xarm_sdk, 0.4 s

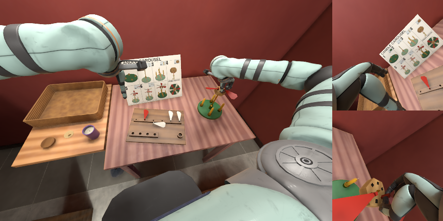R 436 -509 191, -18 -10 -98, 15 -99 8, 0, tips 14 29 90, 16 45 92, 5 37 53. L 467 -2 335, 0 0 -100, -100 0 0, 81, tips 13 10 103, 18 -89 104, 3 -90 105. Camera 131 -30 604, 55 -24 -80, -35 -94 4
right.set_servo_cartesian([436.2, -508.9, 191.3, 175.5, 11.2, 7.5])
right.set_gripper_position(0)
right.move_thumb(14.5, 29.2, 89.9)
right.move_index(15.6, 45.4, 91.9)
right.move_middle(5.2, 37.1, 53.3)
left.set_servo_cartesian([467.4, -2.3, 334.9, 179.9, 0.1, -90.0])
left.set_gripper_position(850)
left.move_thumb(12.7, 10.3, 103.3)
left.move_index(17.8, -89.0, 104.3)
left.move_middle(3.4, -89.5, 105.2)

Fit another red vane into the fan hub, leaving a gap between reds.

right.set_servo_cartesian([436.0, -508.8, 191.1, 175.5, 11.2, 7.5])
right.set_gripper_position(65)
right.move_thumb(14.5, 25.3, 90.0)
right.move_index(14.6, 51.0, 91.9)
right.move_middle(5.1, 37.1, 54.0)
left.set_servo_cartesian([467.4, -2.2, 335.0, 179.8, 0.1, -90.0])
